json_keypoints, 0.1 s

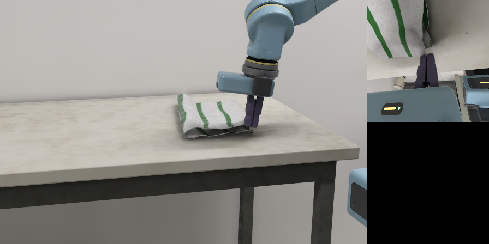R 422 288 887, 3 13 -99, -17 -98 -13, 1. Camera -650 718 1188, 93 -25 -26, -26 -97 1
{"arm": {"points": [418.3, 272.2, 1005.8, 424.1, 297.7, 888.3, 420.5, 277.3, 885.5]}}

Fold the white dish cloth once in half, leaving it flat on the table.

{"arm": {"points": [417.4, 245.2, 1009.2, 426.1, 287.6, 896.8, 422.8, 268.6, 891.2]}}
